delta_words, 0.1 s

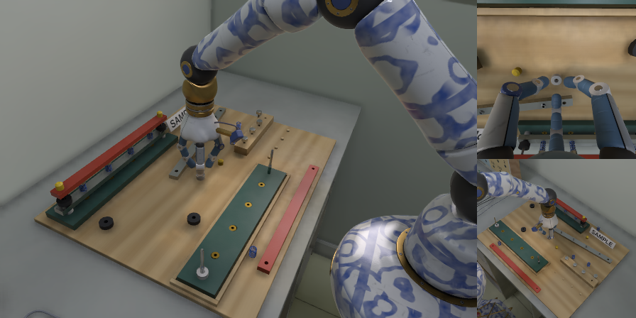R -59 514 639, 0 100 0, -82 0 -57, 28, tips 0 -22 147, 19 11 146, -19 11 147. Base. Camera 564, 4 61 79, 100 -6 0

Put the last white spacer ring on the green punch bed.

R down 18 tipaway 0 close 1t500500500i500500500m499499500 B500500500
